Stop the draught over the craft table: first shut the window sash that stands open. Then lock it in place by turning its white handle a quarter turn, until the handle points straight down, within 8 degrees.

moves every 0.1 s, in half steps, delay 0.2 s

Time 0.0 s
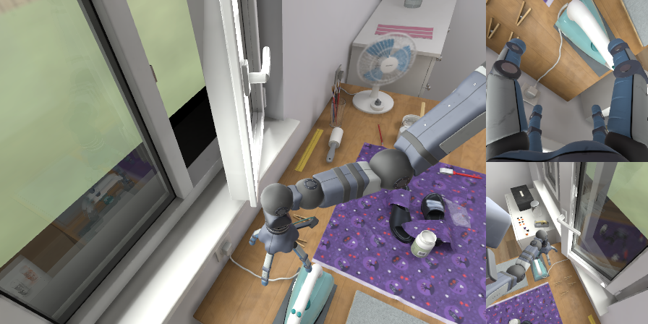C546 R504695349500600500449500414150t500414647i586500647m500586647r414500647e569632364

hold
B495500500
B482500500
B467500500
B458500500
B460500500
B471500500
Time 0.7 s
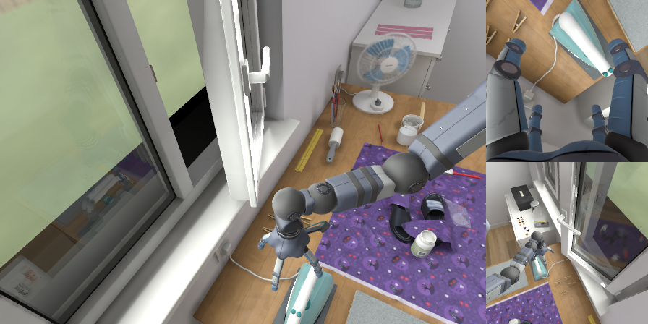C546 R512695344500600500448500414150t500414647i586500647m500586647r414500647e576632360

B487500500
hold
hold
hold
hold
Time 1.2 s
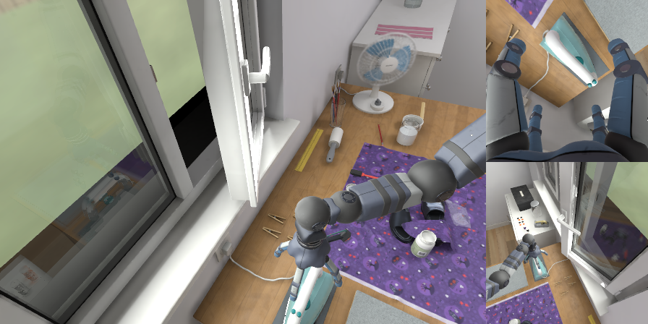C546 R521695339500600500448500414150t500414647i586500647m500586647r414500647e587632354

hold
R497498530500506515500t500502500i499500500m500499500r501500500
R496494561497512530500t500505500i495500500m500495500r505500500
R497490572498514535500t500508500i492500500m500492500r508500500
R489478564498514535500t500510500i490500500m500490500r510500500
R487468563496514534500t500510500i490500500m500490500r510500500
